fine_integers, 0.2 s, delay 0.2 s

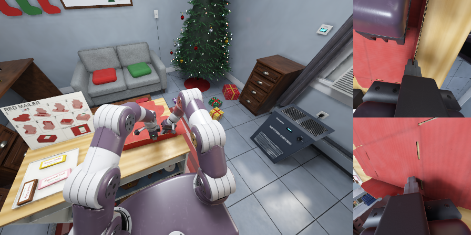R 491 -99 812, 3 55 -84, -2 -84 -55, 0. L 448 -36 858, 2 0 -100, -100 5 -2, 2. Base. Head -21 49. Camera 13 -28 1543, 61 -23 -76, -36 -93 0
49061,-9867,81161,-25628,333,-340,0,44784,-3649,85776,-21485,22663,-234,243,0,0,0,-3645,8621

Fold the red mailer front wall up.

49085,-9793,81848,-25684,258,-116,0,42339,-3670,85682,-21790,22379,-175,0,10,1,0,-3645,8621
